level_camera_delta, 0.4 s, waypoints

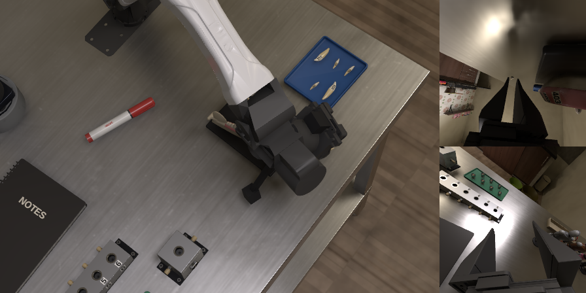R -471 1036 169, 73 51 -47, -12 -58 -81, 75. L 82 1151 477, 64 69 33, -45 0 89, 15. Camera 1166, -7 92 39, 100 8 0

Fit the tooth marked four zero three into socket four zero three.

R500500500 L500502499500500499499
